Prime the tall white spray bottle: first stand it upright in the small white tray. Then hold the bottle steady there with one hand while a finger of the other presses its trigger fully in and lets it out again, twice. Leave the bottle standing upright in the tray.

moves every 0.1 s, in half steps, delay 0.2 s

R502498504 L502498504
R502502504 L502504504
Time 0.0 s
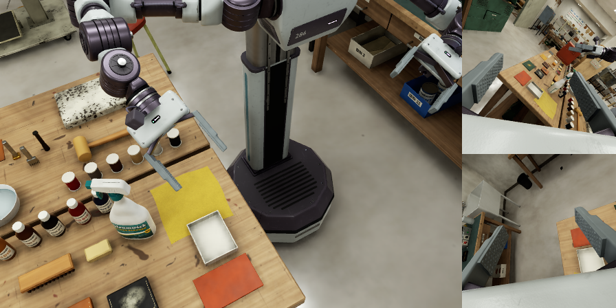C553 R477648351563550440422539451104e409622453 L590653400434507425430458558104e662684497

R502516504e500518496 L502516504e500518498
R502532502e500536496 L502534502e500536498
R500548502e500548498 L500548502e498550498
R500556502e500550498 L500556502e496554504
R500554504e500548500 L502554502e496552504
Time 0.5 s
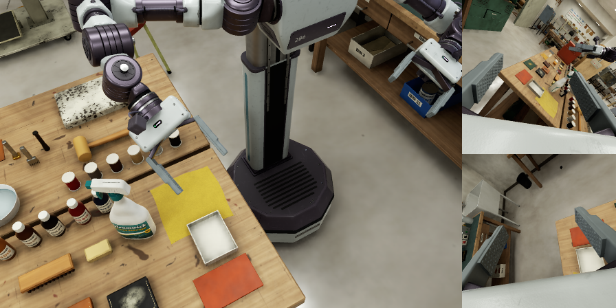C553 R477654351563550440422539451104e409627453 L590659400434507425430458558104e662690497

R502544504e500544498 L502546504e498546502
R502538504e500542498 L502538504e500542498
R502538504e500544496 L502540504e500542498
R502534502e500542496 L502534502e503538494
R502520502e501534494 L500522502e505528493
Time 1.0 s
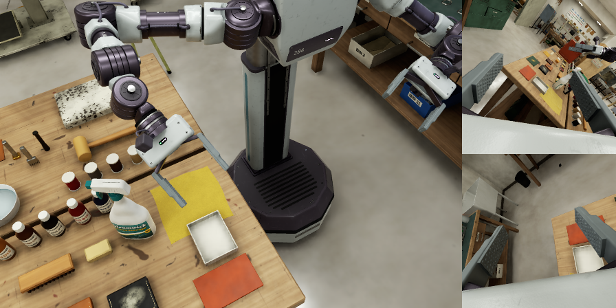C553 R476667351563550440422539451104e409639453 L590672400434507425430458558104e662702498

Le503512492
hold
L502498504
hold
hold
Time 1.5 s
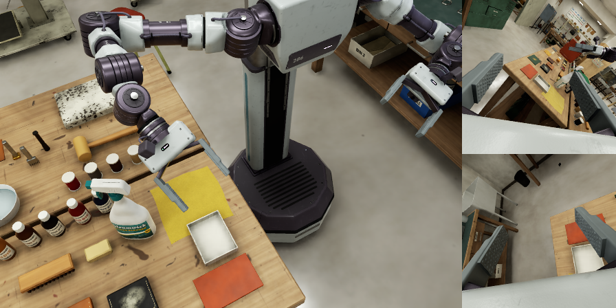C553 R477669351563550440422539451104e409643452 L590674400434507425430458558104e662705497

R496498504500504502500
R487496505500512502500
R477494505498522504500
R467492506497530506496
R461492508499534508500
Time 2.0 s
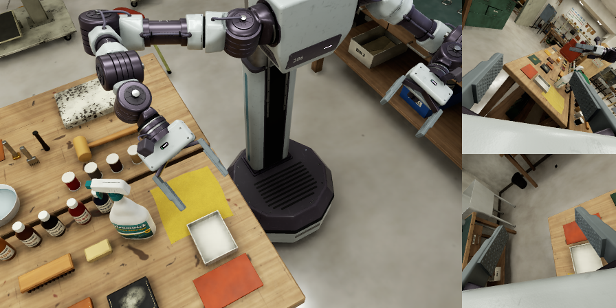C553 R474669351557550435418538457104e409642455 L590675400434507425430458558104e662705497

R461492508501536508495
R463494506501536508500
R463494506501538508500
R463494508501538508500
R465494510503538508496
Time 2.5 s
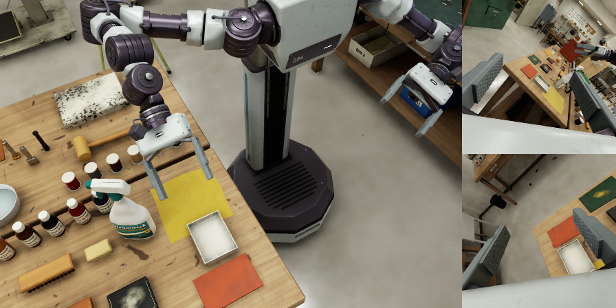C553 R465668352534553423407532481099e409638459 L590675400434507425430458558104e662705497

R465494510503536508500
R465496510503538508500
R465496510503538508500
R465496510505536507497
R464496512505536507500
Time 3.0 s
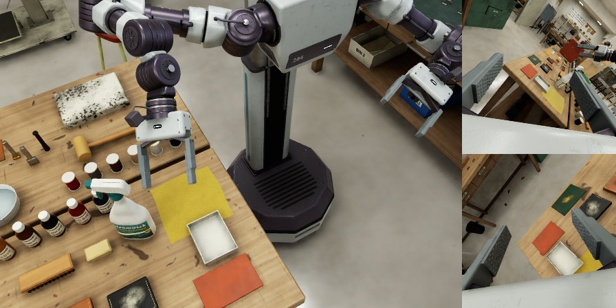C553 R455667354501557418405525516095e413627456 L590675400434507425430458558104e662705497

R464496514505538507500e544420465
R466496514505538507500e560402469
R468496514506538505496e572394470
R468496514506538505500e576404466
R468498514507536505500
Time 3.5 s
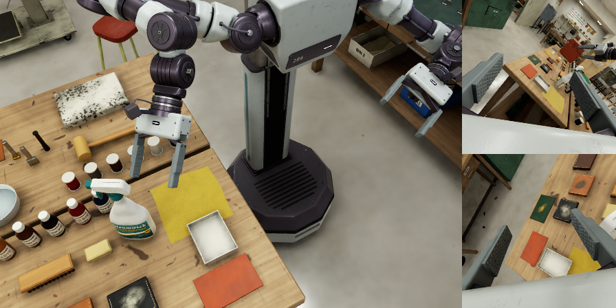C553 R446667356472560425414519547087e425606449 L590675400434507425430458558104e662705497

R466500516508536503500
R466498516508536503496
R466498518508538503500
R470500519508538501500
R470502519506538501500
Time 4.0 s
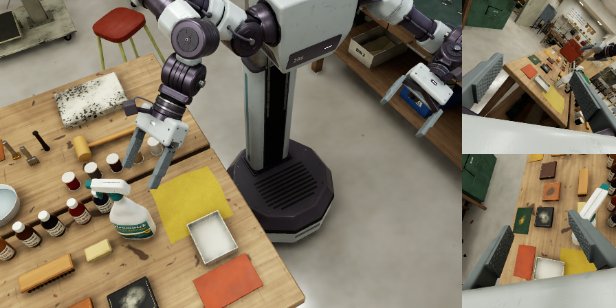C553 R438666359449563442433513573084e441591439 L590675400434507425430458558104e662705497

R470502519506538501497
R468502518508536501500
R467504520508536499500
R467506520508538499500
R469510521508538497496e541496458
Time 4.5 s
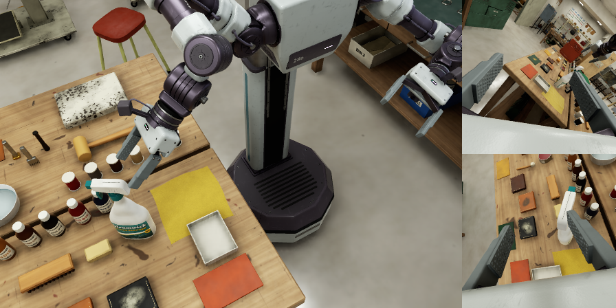C553 R430668363434566465459507591081e451588430 L590675400434507425430458558104e662705497

R472512519506538497500e539500458
R472514519506536497500e531508459
R474518519506534497500e529510459
R478518514504528496496e535508462
R487514511502522498500
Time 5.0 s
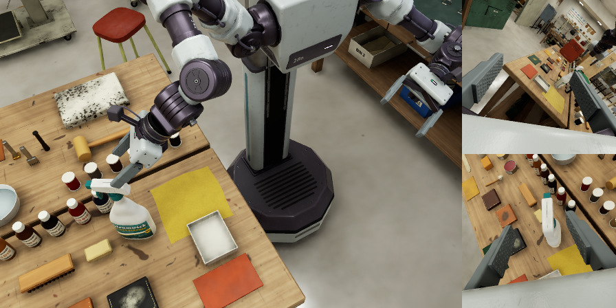C553 R423671367429570492491502600077e459588420 L590675400434507425430458558104e662705497

R493508507502514498500
R497502506
hold
hold
hold
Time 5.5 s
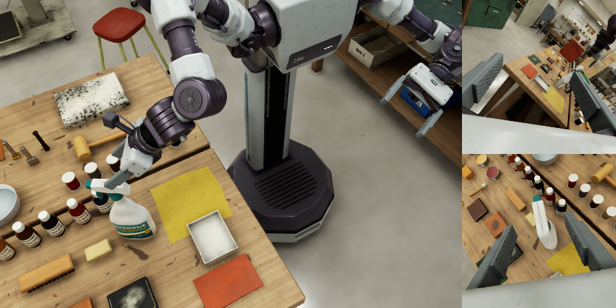C553 R421674369429571501502500600073e462590416 L590675400434507425430458558104e662705497

hold
hold
hold
R502498504
R501496506
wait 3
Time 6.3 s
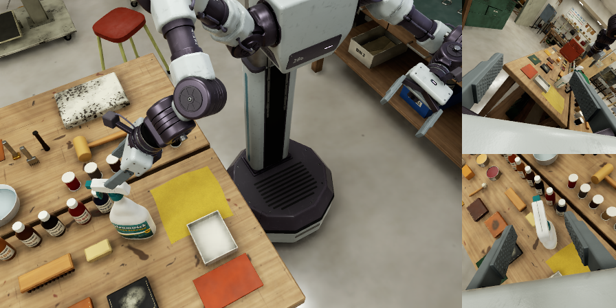C553 R421673369429571501501500600073e462589417 L590675400434507425430458558104e662705497

R494514501
R486530502500500500491
R475550503
R470562503500502500483
R470564503
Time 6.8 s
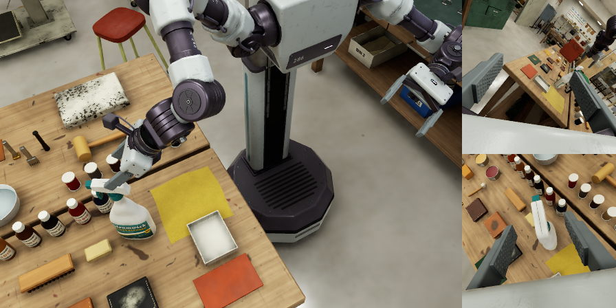C553 R419677369429571501502500600070e460592415 L590675400434507425430458558104e662705497

R473558503500502502490
R481540504
R489524505
hold
hold
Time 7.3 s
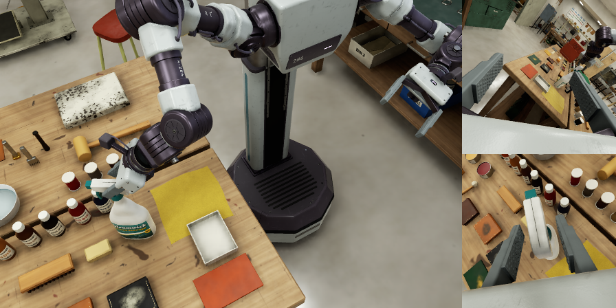C553 R413691369429570503503500600048e455600409 L590675400434507425430458558104e662705497

R502498502
R500498502498500500460
R500498502500500500460
R500498504500500500460
R502498502500500500460
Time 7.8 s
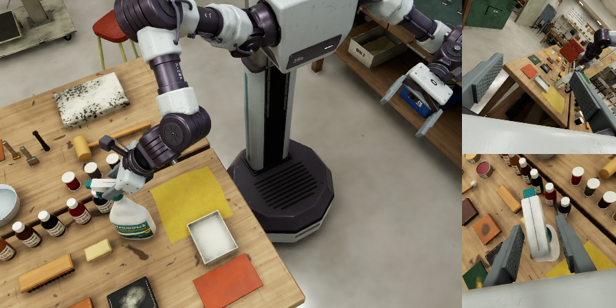C553 R412692369429570502503500600041e455600409 L590675400434507425430458558104e662705497

hold
hold
R502498504
hold
hold
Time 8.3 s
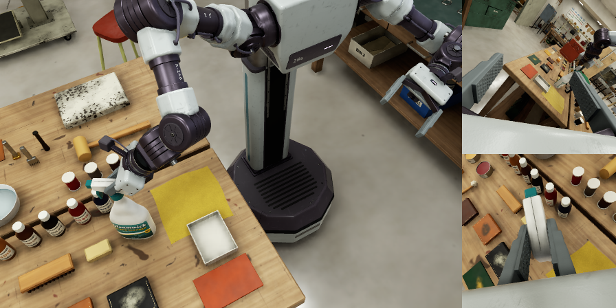C553 R412692369429570502503500600024e455600409 L590675400434507425430458558104e662705497

hold
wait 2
R502486504 L496500502500500500460
R504474504500498500500 L486502498498500500460
R508456501500494500500 L474504495498502498460
R516444498498488502500 L464506494496504496460
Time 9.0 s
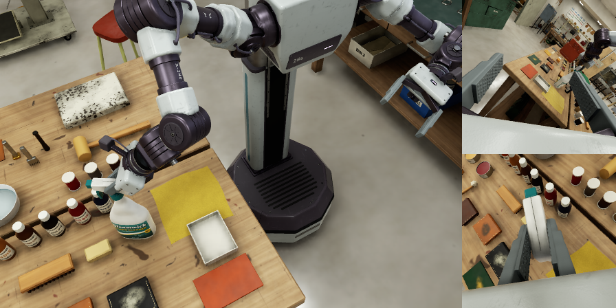C553 R413692369429571502503499600024e455599410 L589675400434507425430458558099e662706496

R525446497498476502500 L459508491496504496460
R529460495498466502500 L455510489496502496460
R529472491500462502500 L453512487496502496460
R529480491500462500500 L453512487497504494460
R531482491500462500500 L453510487497504494460
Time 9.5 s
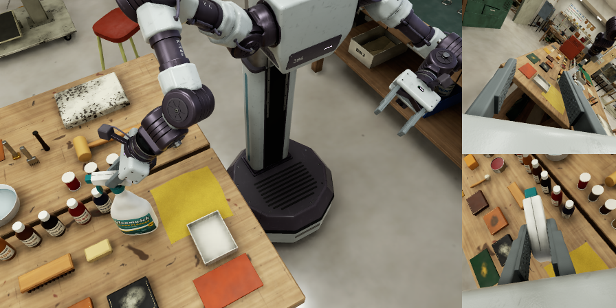C553 R417682367430570488484501599024e454592420 L579677396432508427430462561056e656709487

R531484491500460500500 L455510487497504494460
R533486494500460500500e458510535 L453510489496504496467
R533488494500462500500 L455510489496504496500
R533488492500462500500 L453510489497504494500
R531488493500460500500 L455510487497502494500
